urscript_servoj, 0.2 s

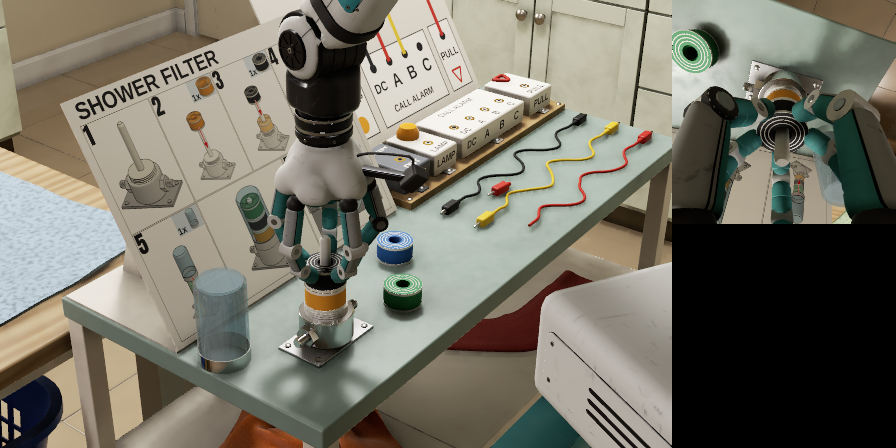R joints -17 52 87 0 41 -64, 630 175 105, 0 0 -100, 15 99 0, 39, tips 0 -26 146, 24 -7 145, 16 21 146, -20 22 147, -28 -9 146. Torso joints 828. Camera -340 563 730, 81 -33 -49, -38 -92 -1
servoj([-0.2979, 0.9113, 1.5245, -0.0023, 0.7084, -1.1164])
rq_move(192)
set_thumb([0.000, -0.026, 0.146])
set_index([0.024, -0.007, 0.145])
set_middle([0.016, 0.021, 0.146])
set_ring([-0.020, 0.022, 0.147])
set_little([-0.028, -0.009, 0.146])
set_torso([0.828])

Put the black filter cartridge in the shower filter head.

servoj([-0.2979, 0.9107, 1.5251, -0.0023, 0.7071, -1.1163])
rq_move(212)
set_thumb([0.000, -0.027, 0.146])
set_index([0.025, -0.007, 0.145])
set_middle([0.016, 0.022, 0.146])
set_ring([-0.019, 0.022, 0.147])
set_little([-0.027, -0.009, 0.146])
